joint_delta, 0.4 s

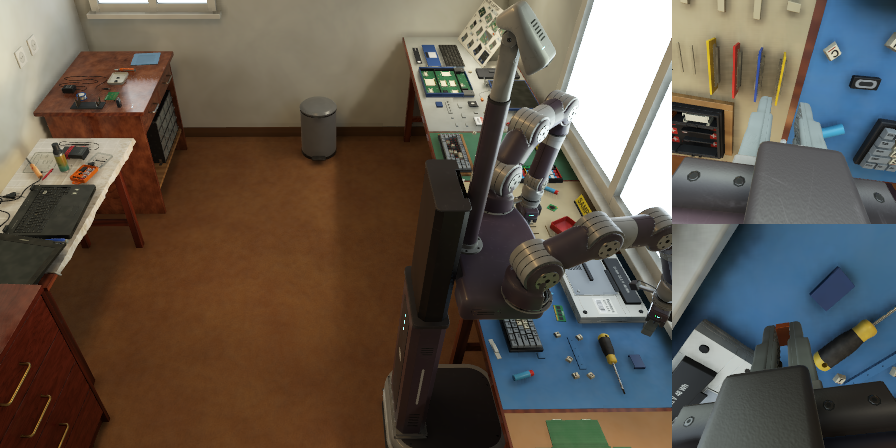R joints -11 62 18 70 0 29 47, 525 -100 90, 2 0 -100, -60 -80 -1, 13. L joints 40 38 38 113 0 -9 -39, 252 348 99, -1 -1 -100, 1 -100 1, 25. Torso joints 803. Base. Camera -454 -1126 1435, 2 75 -66, 100 -2 0

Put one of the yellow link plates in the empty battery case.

R472326622728489330848487 L499500500500500501500500 B500500500
